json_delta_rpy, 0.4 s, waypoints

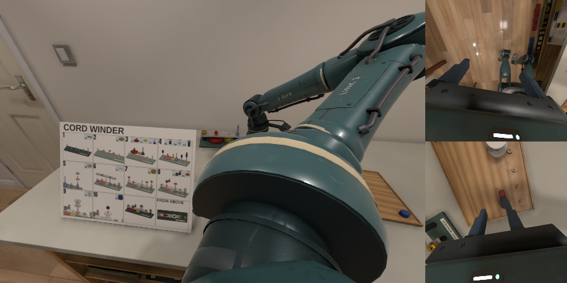R 86 -587 95, -28 -4 -96, -11 99 -1, 41. L 306 295 338, 0 0 -100, 0 -100 0, 110. Base. Head -66 34. Camera 66 -80 491, 34 -75 -56, -91 -41 0

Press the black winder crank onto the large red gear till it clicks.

{"right": {"position": {"x": -3.4, "y": 18.9, "z": -15.8}, "rotation": {"roll": 0.5, "pitch": 1.3, "yaw": 1.0}}, "left": {"position": {"x": 0.0, "y": -0.4, "z": 0.3}}, "base": {"forward": 0.2, "left": 0.0, "turn_left": 0.0}}
